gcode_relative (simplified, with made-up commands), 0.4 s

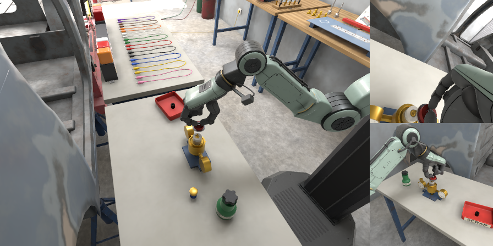R 652 -283 153, 0 0 -100, 90 -44 0, 0, tips 22 41 129, 26 66 131, 8 54 75, -13 51 67. Camera 879 115 642, -28 -63 -73, -91 41 0

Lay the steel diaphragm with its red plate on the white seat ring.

G91 G1 X10.6 Y13.2 Z-4.8 A0.0 B0.0 C0.0 S0.0
